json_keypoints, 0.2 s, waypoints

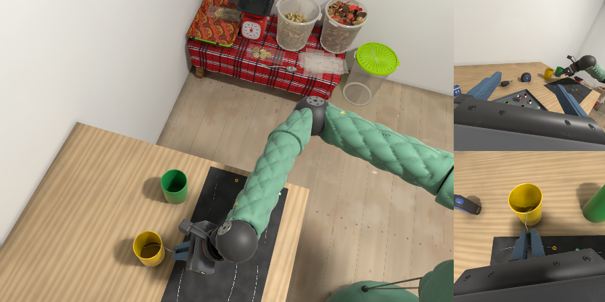R 797 41 877, 63 12 -76, 18 -98 0, 9. L 626 508 1025, 77 -63 -7, -63 -77 -2, 110. Camera 650 242 1818, 11 -48 -87, -96 -29 4
{"right": {"points": [720.5, 26.6, 969.1, 793.9, 55.2, 877.3, 799.2, 26.6, 877.3]}, "left": {"points": [533.2, 583.7, 1033.6, 584.9, 457.8, 1023.9, 667.1, 558.5, 1026.2]}}

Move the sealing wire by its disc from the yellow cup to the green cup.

{"right": {"points": [713.5, 25.9, 998.6, 787.0, 53.7, 907.0, 792.0, 27.0, 906.9]}, "left": {"points": [532.9, 584.2, 1033.2, 584.7, 458.3, 1023.5, 666.9, 559.1, 1026.0]}}
